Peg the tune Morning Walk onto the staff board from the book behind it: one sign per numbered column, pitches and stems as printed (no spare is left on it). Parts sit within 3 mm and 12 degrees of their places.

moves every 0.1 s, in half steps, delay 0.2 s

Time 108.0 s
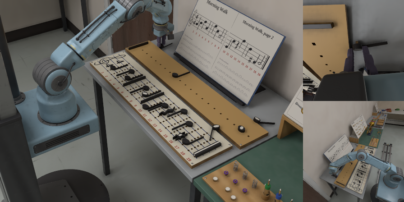C538 R508757695498600503572499569020e475672628

R490446490498512498500
R479460477494526496500
R464472460490546494500e471444483
R452480444486566493500
R445488427482582495500
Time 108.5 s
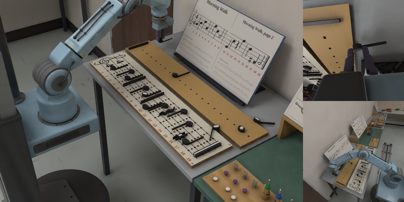C538 R505746692500600501581499559020e470661624

R444492419480592497500
R446494416478598499500
R454496416478598503500
R460498416480598507500
R466498416479600511500
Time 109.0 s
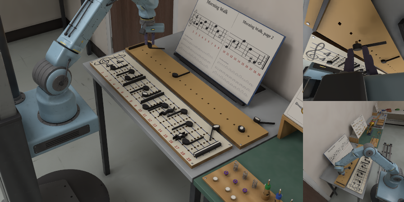C538 R490743669495598483596500472020e458647620

R474498419483600513500
R481498421485598517500
R489498421489598520500
R499498424493600520500
R509498424497600522500
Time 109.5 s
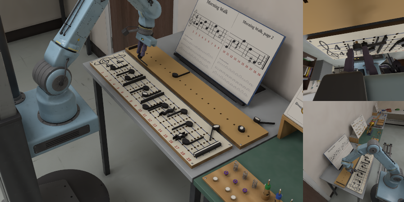C538 R483743649469594485544500410020e459641611

R517500425501600522500
R527514427505598520500
R537526430509594518500
R543528436509586514500
R540524446510572510500
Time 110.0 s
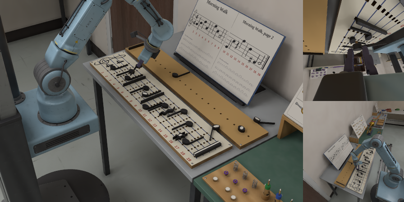C538 R489746627455585529446500416020e466638593

R530522461508552506500
R519522475506532504500
R508514490
R504506496500504500500
hold
